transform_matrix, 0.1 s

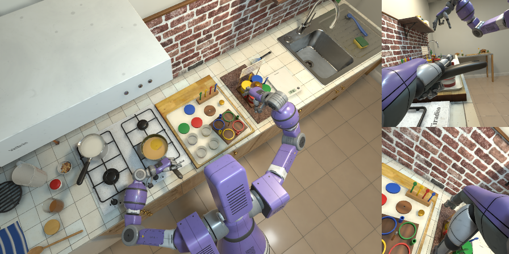R 479 -397 329, 7 -1 -100, 99 -8 7, 96, tips 15 -12 123, 24 101 126, 6 107 125, -10 40 66. L 419 101 81, -36 -56 -74, -33 82 -46, 0, tips 65 -96 79, 22 -46 71, 5 -46 69, -12 -51 75. Base. Camera 114 193 1411, 34 -20 -92, -51 -86 1
right matrix: 0.082 0.994 0.071 0.479 0.997 -0.082 -0.009 -0.397 -0.003 0.071 -0.997 0.329; gripper: 0.096; thumb: 0.015 -0.012 0.123; index: 0.024 0.101 0.126; middle: 0.006 0.107 0.125; ring: -0.010 0.040 0.066
left matrix: -0.873 -0.331 -0.359 0.419 -0.079 0.822 -0.564 0.101 0.482 -0.463 -0.744 0.081; gripper: 0.000; thumb: 0.065 -0.096 0.079; index: 0.022 -0.046 0.071; middle: 0.005 -0.046 0.069; ring: -0.012 -0.051 0.075
base: 0.000 0.000 0.000

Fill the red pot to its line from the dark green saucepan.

right matrix: 0.082 0.994 0.071 0.479 0.997 -0.082 -0.009 -0.398 -0.003 0.071 -0.997 0.329; index: 0.024 0.105 0.125; ring: -0.010 0.040 0.065
left matrix: -0.871 -0.262 -0.414 0.416 0.015 0.830 -0.558 0.098 0.490 -0.493 -0.719 0.081; thumb: 0.064 -0.096 0.080; index: 0.022 -0.046 0.068; middle: 0.005 -0.046 0.065; ring: -0.012 -0.050 0.071
